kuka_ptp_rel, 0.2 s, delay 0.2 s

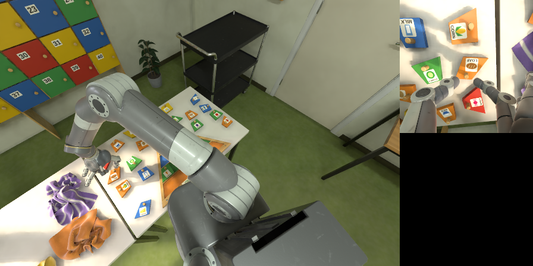R joints -28 61 22 86 -43 46 -43, 505 415 67, 0 -1 -100, -9 100 -1, 30, tips 0 -28 176, 30 124 157, 0 26 178, -30 124 157. Torso joints 840. Base. Camera 2 126 945, 47 -24 -85, -45 -89 0

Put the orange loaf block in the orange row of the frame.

GRIP(30.5)
